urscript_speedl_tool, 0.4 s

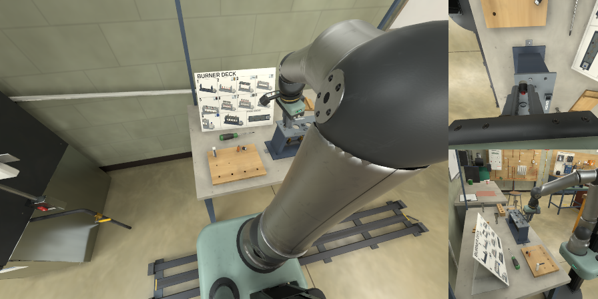R 248 414 450, 25 97 7, -26 0 97, 14. Base. Camera 635, 0 80 60, 100 0 0

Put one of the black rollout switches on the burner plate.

speedl(in_tool([-0.119, 0.002, 0.012, 0.42, -0.44, 1.06]), a=5)
rq_move(255)
set_base([0.000, 0.000, 0.000])
